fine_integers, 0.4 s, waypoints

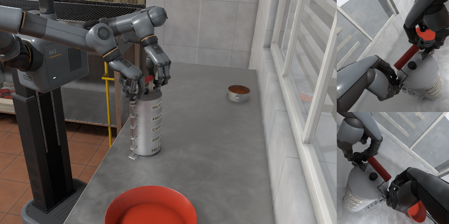R 572 -112 268, -1 0 -100, 98 21 -1, 19, tips 16 30 123, 25 65 124, 6 65 124, -13 40 59. L 576 35 268, 0 1 -100, -97 24 1, 19, tips 17 -30 123, 25 -64 124, 6 -66 124, -13 -41 59. Base. Camera 1217 -935 764, -45 75 -47, 85 53 3
57166,-11151,26846,-19714,-24428,87,1853,1604,2998,12294,2516,6500,12419,560,6502,12392,-1327,4030,5906,57611,3498,26849,-19280,24718,183,1856,1722,-3008,12300,2510,-6427,12395,560,-6600,12410,-1329,-4060,5934,0,0,0

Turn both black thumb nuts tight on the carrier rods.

57474,-11230,26826,-27358,-15360,64,504,1871,4019,12009,2517,6011,12322,560,6099,12295,-1337,4212,5686,57799,3555,26845,-13717,28242,7,472,1717,-4171,12009,2510,-5926,12295,560,-5901,12212,-1328,-4160,5707,1,1,-4
